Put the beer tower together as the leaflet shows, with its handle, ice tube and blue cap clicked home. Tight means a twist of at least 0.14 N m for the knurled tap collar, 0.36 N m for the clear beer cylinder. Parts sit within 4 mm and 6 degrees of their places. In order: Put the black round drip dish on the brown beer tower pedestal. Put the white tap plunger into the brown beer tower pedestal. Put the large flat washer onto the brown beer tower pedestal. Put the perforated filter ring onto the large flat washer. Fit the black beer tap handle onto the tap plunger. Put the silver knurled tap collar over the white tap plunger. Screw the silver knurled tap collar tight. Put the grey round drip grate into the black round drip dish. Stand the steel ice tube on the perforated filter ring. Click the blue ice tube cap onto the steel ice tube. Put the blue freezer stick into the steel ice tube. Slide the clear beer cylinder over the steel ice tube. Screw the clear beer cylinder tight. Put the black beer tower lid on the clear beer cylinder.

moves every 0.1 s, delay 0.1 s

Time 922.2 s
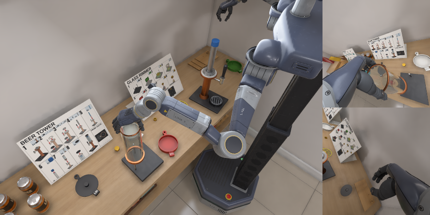C549 R604680607500600500401500517020t515529624i524565625m506565625r490540566l479539559e691643559 L469687392499600499599500483086t515507625i521407625m504406625r487411622l472411609e560661351

L525470540501513500500e490489500
L525470540501513499500e486487502
L524471540501513499500e484486503
L523470539500513500500e482484504
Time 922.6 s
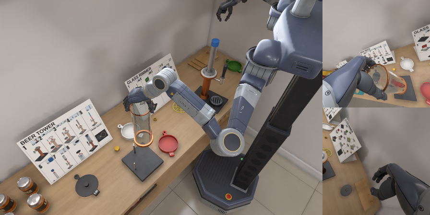C549 R604680607500600500401500517020t515529624i524565625m506565625r490540566l479539559e691643559 L479675409500600500593500464086t514507624i521407625m504406625r487411622l472411609e556656351

L524470538500513500500e479483508
L524470538500513500500e478481509
L524470538501512500500t500466503e476480513
L523469538501512499500e475479515
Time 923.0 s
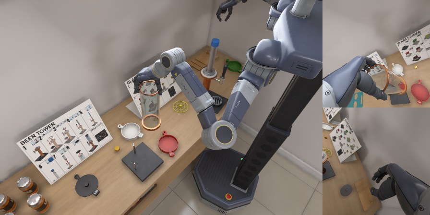C549 R604680607500600500401500517020t515529624i524565625m506565625r490540566l479539559e691643559 L489663427499600499584500446086t514507624i521407625m504406625r487411622l472411609e548649354

L524469538500512499500e473477519
L524470538500511500500e475476519
L524470537501511500500e476476523
L524469537500511500500e476475526
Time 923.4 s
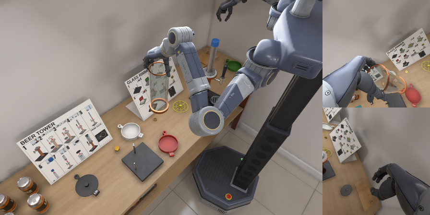C549 R604680607500600500401500517020t515529624i524565625m506565625r490540566l479539559e691643559 L499650444500600500573500432086t514508624i521407625m504406625r487411622l472411609e537639361

Re499499501 L525470537500511500500e478474528
Re499499501 L526470537501511500500e480474530
L526470536501510500500e482476533
L526471536500510500500e484475535
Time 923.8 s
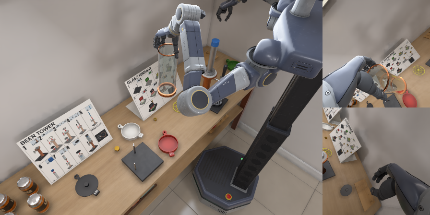C549 R604680607500600500401500517020t515529624i524565625m506565625r490540566l479539559e691643559 L510637461500600500560500420086t514508624i521407625m504406625r487411622l472411609e527628373

L527472536500510500500e488472535
L528472536500509500500t501466503r500504500
L529473535501509500500e491481543
L530473535501509500500
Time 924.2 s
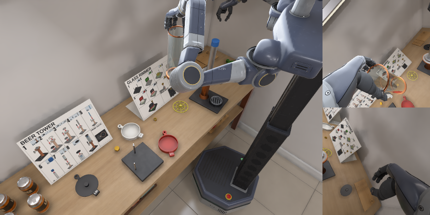C549 R604680607500600500401500517020t515529624i524565625m506565625r490540566l479539559e691643559 L521626478500600499548500412086t514508624i521407625m504406625r487411622l472411609e521616389

L531475535500508500500e497483547
L532476535500508500500
L533478535501508500500
L534479535501507500500e508485546
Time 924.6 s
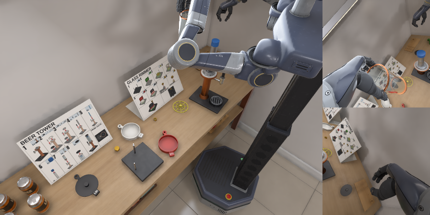C549 R604680607500600500401500517020t515529624i524565625m506565625r490540566l479539559e691643559 L535615494500600499536500407086t515508624i521407625m504406625r487412622l472411609e520608410

L535481534501506500500e510493551
L536483533500506500500e513497552
L537486533500506500500e517496549
L539488533501505500500e521499549
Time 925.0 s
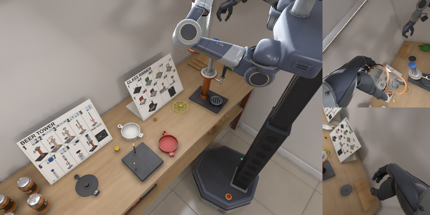C549 R605680607500600500401500517020t515529624i524565625m506565625r490540566l479539559e691643559 L550607511500600500526500403086t515508624i521407625m504406625r487412622l472411609e525603432

L541492532501505500500e524502548
L541496530500505500500e527502544
L537501526501504501500e524502534
L532506521501503501500e519502524
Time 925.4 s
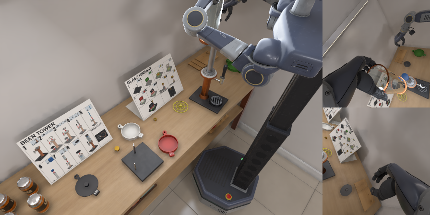C549 R605680607500600500401500517020t515529624i524565625m506565625r490540566l479539559e691643559 L567604526500600499518499402086t515508624i521407625m504406625r487412622l472411609e535603452

L523506514501502500500t499467503i499522500r501504500e513502515
L514505507e508502509
L507502501500501500500
hold
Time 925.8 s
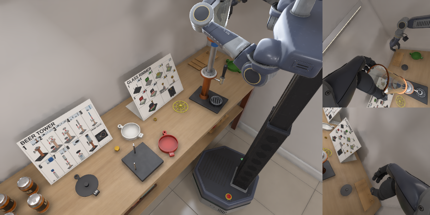C549 R605680607500600500401500517020t515529624i524565625m506565625r490540566l479539559e691643559 L578608534500600500515500401086t515508624i521407625m504406625r487412622l472411609e541604460

hold
L501498498
hold
hold
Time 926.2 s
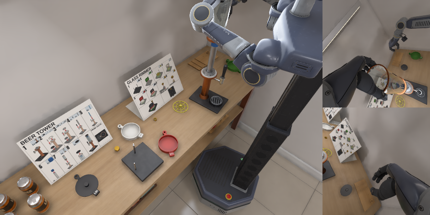C549 R604680607500600500401500517020t515529624i524565625m506565625r490540566l479539559e691643559 L578608534500600500514500401086t515508624i521407625m504406625r487411622l472411609e542604460

hold
hold
Lt499468503
hold
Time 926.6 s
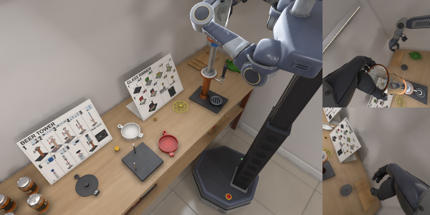C549 R605680607500600500401500517020t515529624i524565625m506565625r490540566l479539559e691643559 L578608534500600500514500401086t515508624i521407625m504406625r488412622l472411609e542604460

L500498497
L500498496
hold
hold
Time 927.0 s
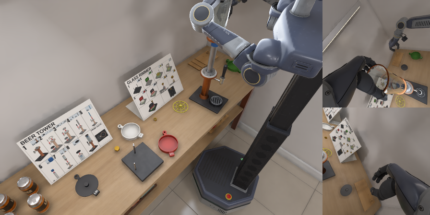C549 R605680607500600500401500517020t515529624i524565625m506565625r490540566l479539559e691643559 L578608534500600500514500401086t515508624i521407626m504407625r488412622l472411609e542604460

hold
L501508498
L501519498
L501528498
L501533498t500469503i499522500
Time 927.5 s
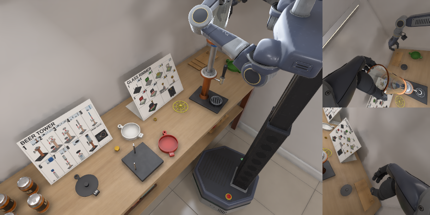C549 R605680607500600500401500517020t515529624i524565625m506565625r490540566l479539559e691643559 L578612534500600500514500401086t515508624i521407626m504407625r488412622l472411609e540607460

L501537498e490524497
L501537498e490523495
L502537498e492521495
L502537499
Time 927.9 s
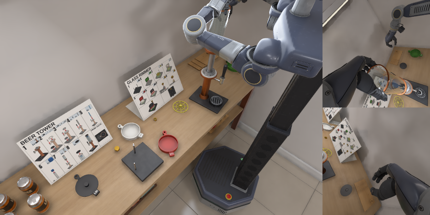C549 R604680607500600500401500517020t515529624i524565625m506565625r490540566l479539559e691643559 L578629534500600500514500401086t515508624i521408626m504407625r488412622l472411609e536617459

L502537499
L501537499
L501537499
L501536498e497521495
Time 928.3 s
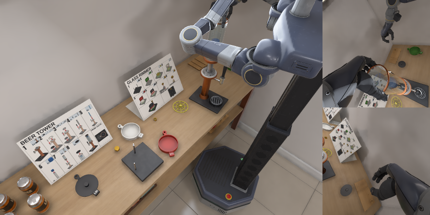C549 R605680607500600500401500517020t515529624i524565625m506565625r490540566l479539559e691643559 L579646535500600500514500401086t515509624i521408626m504407625r488412622l472411609e533628457

L502534498e497519494
L502530498e498517495
L501522498e499514496
L501513498e499509497
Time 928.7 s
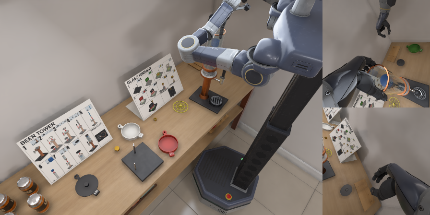C549 R605680607500600500401500517020t515529624i524565625m506565625r490540566l479539559e691643559 L579662535500600500514500401086t515509624i521408626m504407625r488412622l472411609e532637454

L501508498e499504498
L501508498
L500506499
L500505498
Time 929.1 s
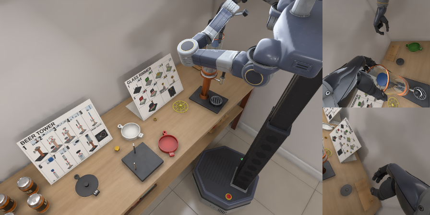C549 R605680607500600500401500517020t515529624i524565625m506565625r490540566l479539559e691643559 L579668535500600500514500401086t515509624i521408626m504407625r488412622l472411609e532640453

L500502498
hold
hold
hold
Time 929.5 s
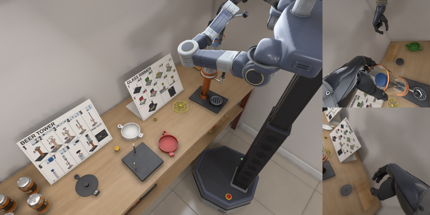C549 R605680607500600500401500517020t515529624i524565625m506565625r490540566l479539559e691643559 L580669535500600500514500401086t516508624i521408626m504407625r488412622l472411609e532641453

L497499495500502500500t498475504i498519500m500511500r500503500
L496498494500508500500t498479503i498516500m500509500r500502500
L497499494500523500500t497482503i498514500
L498499495500539500500t496484503i499513500r501501500
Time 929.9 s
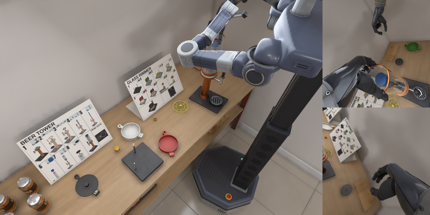C549 R605680607500600500401500517020t515529624i524565625m506565625r490540566l479539559e691643559 L580669535500600500508500400088t517509624i521407626m504407626r487412622l472411609e531642452

L497499495500546500500t496486503i499513501m501509500
L497499496500548499500t495487503i499512501r501501500
L497499497500548499500t495488503i499511501m501508500e507502510
L498500498501548500500t495488502r500501500
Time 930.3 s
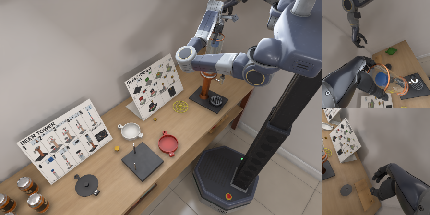C549 R605680607500600500401500517020t515529624i524565625m506565625r490540566l479539559e691643559 L579669534500600499447499415088t517509624i521406625m505406626r488412622l472411609e530646449

L497500498501549500500t495489502r500501500
L497500498500546499500t497492502i499509501m500507500r500501500
L497500498500530499500t499499500i500503500m500502500r500501500
L497500498501514500500t501502499i500499500m500499500r500499500l500499500
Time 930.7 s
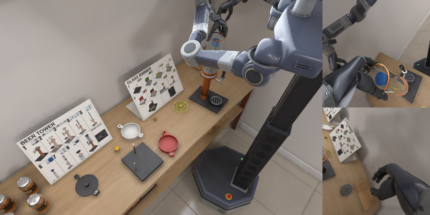C549 R605680607500600500401500517020t515529624i524565625m506565625r490540566l479539559e691643559 L580670534500600500404500470088t516508624i521405625m505405626r488411622l472411609e537644459

L497499498501503500500t500503499i500498500m500498500r500498500l500498499
L498499497500494500500t500505498i500497500m500497500r500496500l500497499e496499496
L498500497499475500500t500505498i500497500m500497500r500496500l500496499
L499500498500457500500t499506498i499490498m500489499r500485500l500487494
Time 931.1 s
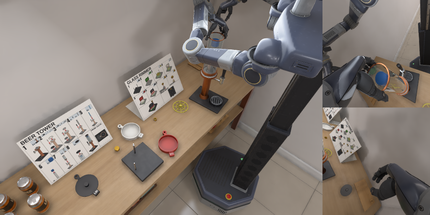C549 R604680607500600500401500517020t515529624i524565625m506565625r490540566l479539559e691643559 L579670534500600500402500478095t517511623i522401625m505402626r488408622l472411609e538643460

L500499498500451500500t499502499i499490497m499488498r500485499l500486493e480505471
L501499497500451499500t499500500i499492497m499491498r500487498
L502499498501451500500i500499499m499498499l500494496e495507489
L503499499500451500500i500502501
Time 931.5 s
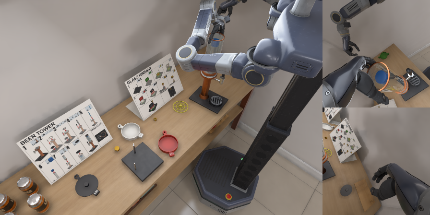C549 R604680607500600500401500516020t515529624i524565625m506565625r490540566l479539559e691643559 L578670534500600500439500421096t516515622i521390622m504390624r488393621l472397603e530645449

L502499499500450499500m500502500
L501500499500449500500
L501500498500448500500l500500501
L501499498500450500500t500498501i500503501m500502501r500502501l500501501e520482531
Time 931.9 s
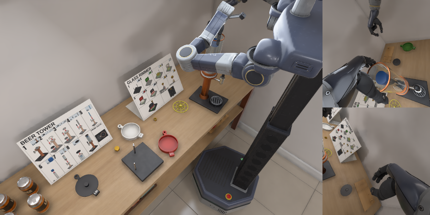C549 R605680607500600500401500517020t515529624i524565625m506565625r490540566l479539559e691643559 L579670534500600500510500400096t515515622i521392623m504391624r488391620l472394601e532645452

L501499498500464501500t499490502i500511502m500510501r500510501l500507505
L500499498500483501500t500489502i500512502m500511501r500511501l500508505
Lt500490501m500512500r500512501
L500499497499503500500t500498500m500506500l500505502
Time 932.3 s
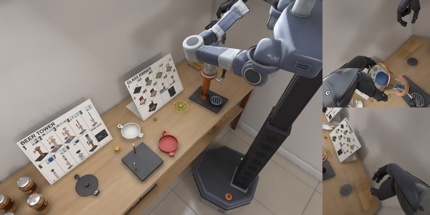C549 R605680607500600500401500517020t515529624i524565625m506565625r490540566l479539559e691643559 L579670534500600501559500419091t515507624i521402625m504400625r488399621l472399604e538640461

L500499497499521500500i500500501m500506500r500506500l500504502e489502487
L500500498500540500500t499493502i500504501m500501501r500505500l500505502
L501500498500549500500t499487502i500507501l500502501e480509471
L502500497500550500500t499482502i500510501m501502500
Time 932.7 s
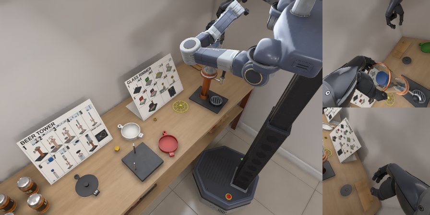C549 R604680607500600500401500517020t515529624i524565625m506565625r490540566l479539559e691643559 L579670534500600500532500405087t516505624i521402626m503405625r488407622l472406608e533642455

L501500498500549499500t500485501i500510501m501504500
L501500498500549499500t500487501i500512502m501506500
L501500498501550499500
L502500497501550499500i499511502
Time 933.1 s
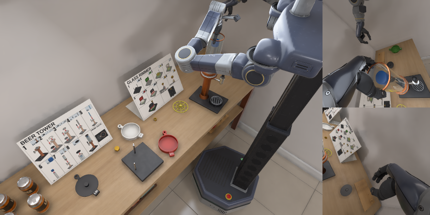C549 R605680607500600500401500517020t515529624i524565625m506565625r490540566l479539559e691643559 L578670534500600499459499409084t515501625i521401625m504403625r488409622l472408608e530646449

L501500497500550500500
L501500496500551500500e519487530
L501499496500541500500t501494501i500506501m500503500e518484527
L501499496500523500500t501500500i501500500m501500500
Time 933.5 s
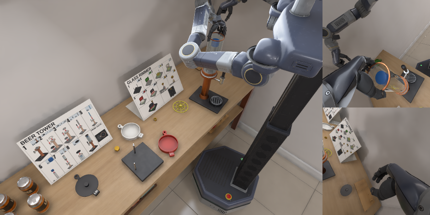C549 R605680607500600500401500517020t515529624i524565625m506565625r490540566l479539559e691643559 L579670535500600500407500462084t513501624i521401625m503403625r488409622l472408608e536644458

Lt501501500i501498500m500498500r500498500l500499499
L500499495500499500500t501502500i500497500m500497500r500497500l500497499
L500499496500485500500t501503500i500497500m500496500r500495500l500496498
L500500498500465500500t501508499i500494499m500492500r500488500l500493497
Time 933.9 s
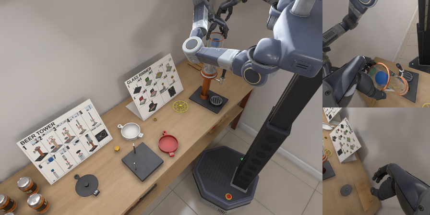C549 R605680607500600500401500517020t515529624i524565625m506565625r490540566l479539559e691643559 L579670534500600500402500481089t513504624i521399625m503401625r488408622l473408608e538642461

L500500499500453500500t501509498i500492497m501491499r500488499l499487493e480509471
L500500498500450500500r500489499
L501500498500451500500i500498499r500494499e491506484
L502499499501451500500i500501500l499496498e499507495
